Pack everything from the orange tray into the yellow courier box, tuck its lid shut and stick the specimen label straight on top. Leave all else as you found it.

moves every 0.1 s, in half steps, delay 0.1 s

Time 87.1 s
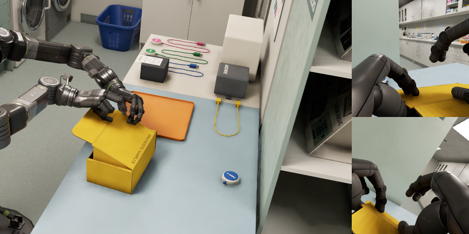C531 R476700578571570496569429485045t514523623i524582625m506583625r490540566l478539560e401674508 L488710587512558420420553527003t506464623i521452621m506440624r489457556l478458551e430708702

R490554501t498468499 L481508504503500492500
R492552501t498466498 L484508502505500495500t520470487
R494550499499500506500t498465497 L488504500506500499500
L492498499510500503500
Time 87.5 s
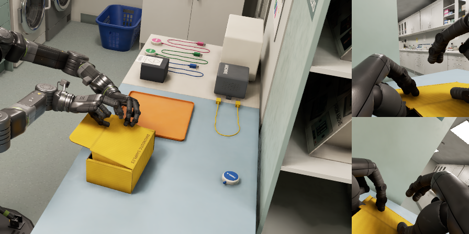C531 R474704578573569496567428485047t515520624i524582625m506583625r490540566l478539560e401677508 L486713587518553417426563524004t505464622i521452621m505439624r489457556l478458551e426717702

Rt499466496 Lt522469487m500519492
Rt499468497 L496488497
Rt500471497 Lt523469486i500504498
Rt501474498
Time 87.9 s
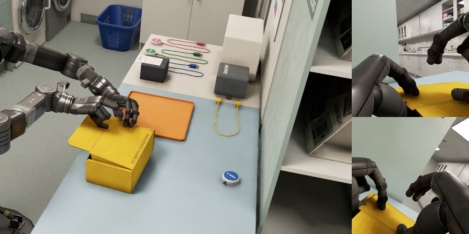C531 R474705578572570496569429485049t514518623i524582625m506583625r490540566l478539560e401678508 L485714587520553417428565524005t507465623i521452621m507439624r489457556l478458551e424720702

Rt502476498 Lt510470487m498516494
Rt503478499
R500522502t503480499
R500510502t502480500 Lt514471488i499503498m498517494
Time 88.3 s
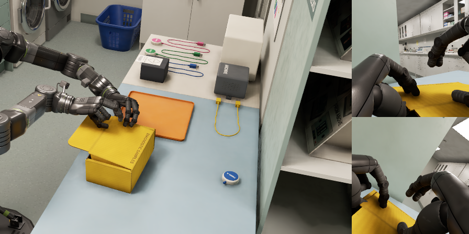C531 R474706578571570496569429485047t516521622i524582625m506583625r490540566l478539560e401678508 L486713587520553418427564524003t505463622i522452621m507438624r489457556l478458551e425720702

R502494502497500504500
R502480502499500506500t502480500e500482502
R502468500502500512500e496468501
R500460500505498521500
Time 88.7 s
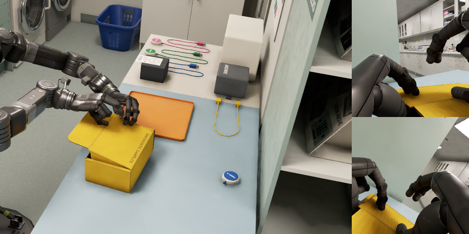C531 R474702578569572496571431485051t516516621i524582625m506583625r490540566l478539560e401676508 L485712588519554418426563525002t506462622i522452621m506439624r489457556l478458551e425718702

R498450498510498530500 Lt514473489i499506498m499517493
R494446499514496534500
R492444499517494537500t500493500 Lt512474488i498508496
R490446499518494535500t498500501
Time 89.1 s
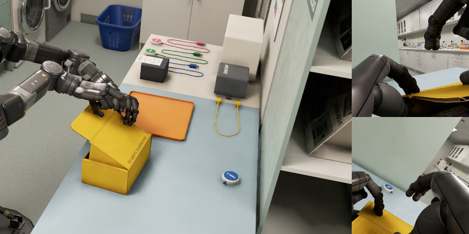C531 R474694578553585503584448482065t518502621i524582625m506583625r490540566l478539560e399668507 L485711588517556419425561526001t509461623i523449623m507441625r489457556l478458551e426716703

R490454499516496530500t497508502e488468498 Lt510475488i498510495e502496500
R490462501513498524500t498510502
R492474501508498515500
Rt500503501
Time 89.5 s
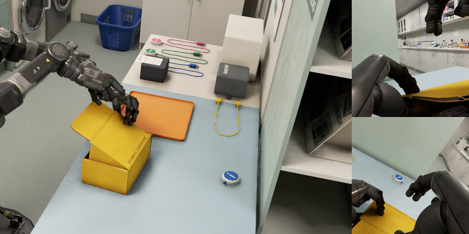C531 R472686579536593513592467480058t515509623i524582625m506583625r490540566l478539560e396662507 L485711588517557419425560526001t509461622i523449622m507441625r489457556l478458551e427715703

R496496499
R496498497500500500500
hold
R492502501500502500500
R473522508500512500500 Lt509475489m498515492
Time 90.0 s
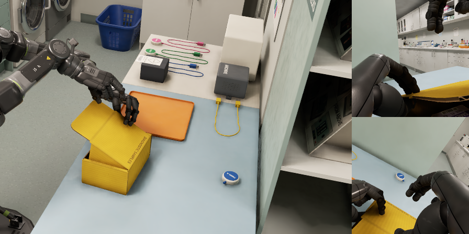C531 R471685579534593514593469480057t516511624i524582625m506583625r490540566l478539560e396662507 L485711588517557419425560526001t509461622i523449622m507441625r489457556l478458551e427715703

R455540516502518498500
R458544515500516498500
R470536510499508494500
R477534507494502487500
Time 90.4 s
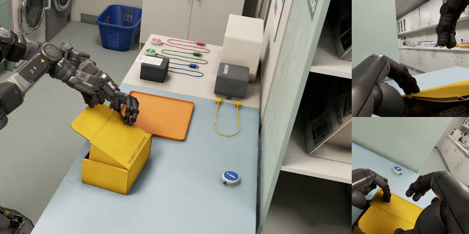C531 R464692581536593511590468472057t516511624i524582625m506583625r490540566l478539560e398663508 L485711587517557419425560527001t509461622i523449622m506441625r489457556l478458551e427715703

R475538507489500478500e506510503
R479538505486502472500t499500500e511510509
R483540504484502468500e516516516
R488542502484502468500t498498500e520522519
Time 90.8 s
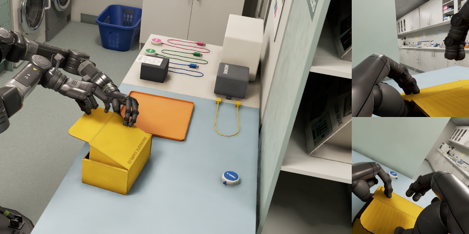C531 R461699583550586504584452473054t516513624i524582625m506583625r490540566l478539560e399665509 L485712587517557419425560526001t508461623i523450622m506440625r489457556l478458551e426716703

R492540501484502468500
R498536500484504470500t498497501
R502528498488504472500t497496501
R503518496492502483500
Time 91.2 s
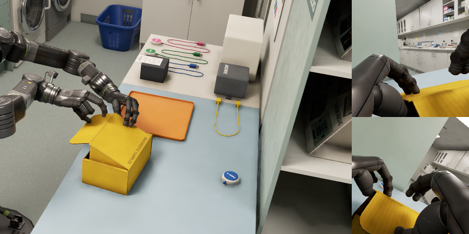C531 R460705583567574495571434478054t516513625i524582625m506583625r490540566l478539560e403669513 L485712587517556419425561526001t508461623i523450622m506440625r489457556l478458551e426716702

Rt497496500
R501504496498500498500
hold
Rt497496499 Lt511475489m499516491
